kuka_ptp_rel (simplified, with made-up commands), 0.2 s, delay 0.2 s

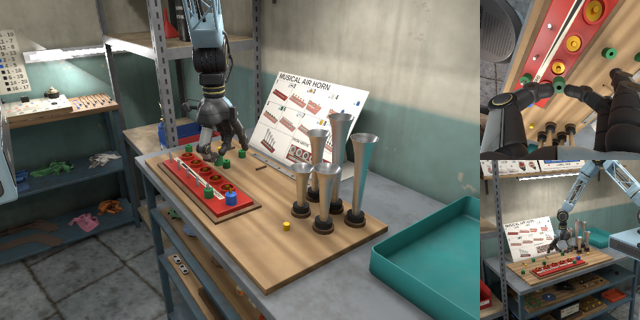R joints -2 49 23 110 -38 28 24, 637 211 118, 0 0 -100, 89 46 0, 16, tips 0 -22 158, 30 99 175, 0 17 161, -30 101 174. Torso joints 709. Base. Camera 210 -593 523, 48 77 -42, 84 -54 -4

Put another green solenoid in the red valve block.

PTP_REL {A1 -2.43, A2 -0.09, A3 -2.09, A4 1.96, A5 0.82, A6 -2.47, A7 4.14}
GRIP(1.4)
SET_ring({ring_x 0.0, ring_y -1.4, ring_z 0.7})
